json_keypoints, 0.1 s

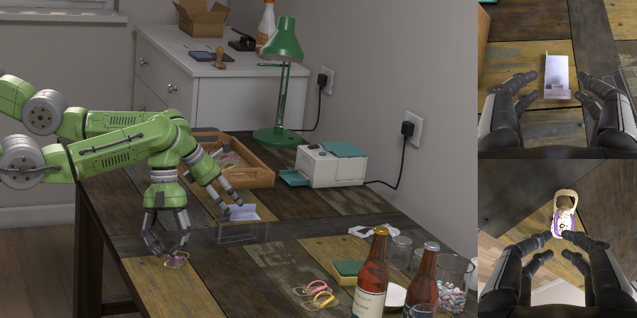R 542 -271 41, 2 -29 -96, 86 -49 17, 14, tips 18 -15 146, 18 14 147, -18 14 147, -18 -14 147. L 771 -47 49, 64 -5 -77, -8 -100 0, 60, tips 18 38 147, 18 -38 146, -18 -38 146, -18 38 146. Camera 39 -1783 837, 37 86 -34, 93 -36 9
{"right": {"points": [539.8, -235.8, 155.3, 528.1, -262.6, 37.7, 556.8, -279.0, 43.4], "thumb": [18.4, -15.1, 146.3], "index": [18.4, 14.5, 146.6], "middle": [-18.4, 14.5, 146.6], "ring": [-18.4, -14.5, 146.6]}, "left": {"points": [694.5, -40.9, 140.6, 768.1, -86.9, 48.5, 774.3, -7.0, 48.5], "thumb": [18.4, 37.9, 147.0], "index": [18.4, -38.2, 146.5], "middle": [-18.4, -38.2, 146.5], "ring": [-18.4, 38.1, 146.5]}}

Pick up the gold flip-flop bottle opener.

{"right": {"points": [539.9, -235.5, 141.4, 528.8, -262.2, 23.7, 557.5, -278.6, 29.5], "index": [18.4, 14.8, 146.7], "middle": [-18.4, 14.8, 146.7], "ring": [-18.4, -14.8, 146.7]}, "left": {"points": [695.6, -40.8, 125.8, 769.4, -87.0, 34.0, 775.7, -7.2, 33.9], "index": [18.4, -38.3, 146.4], "middle": [-18.4, -38.3, 146.4], "ring": [-18.4, 38.3, 146.4]}}
